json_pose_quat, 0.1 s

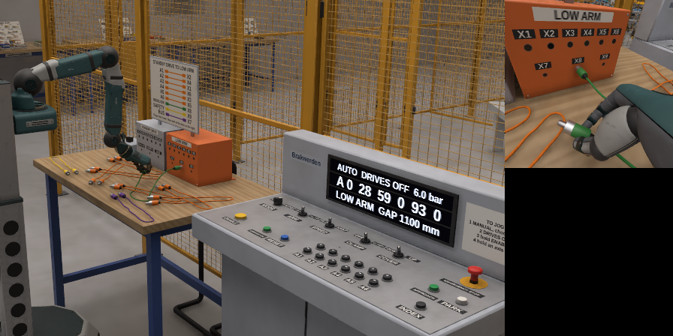R 551 -44 905, 35 42 -84, 66 -74 -9, 6, tips 15 32 124, 15 61 125, 6 43 72. Base. Camera -905 -2778 1824, 58 76 -28, 80 -60 2
{"arm": {"position": [0.551, -0.044, 0.905], "rotation": [0.142, -0.899, -0.330, -0.249], "gripper": 0.006, "thumb": [0.015, 0.032, 0.124], "index": [0.015, 0.061, 0.125], "middle": [0.006, 0.043, 0.072]}, "base": [0.000, 0.000, 0.000]}

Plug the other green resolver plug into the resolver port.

{"arm": {"position": [0.564, 0.012, 0.910], "rotation": [0.216, -0.901, -0.270, -0.262], "gripper": 0.000, "thumb": [0.016, 0.045, 0.120], "index": [0.017, 0.049, 0.121], "middle": [0.006, 0.043, 0.069]}}
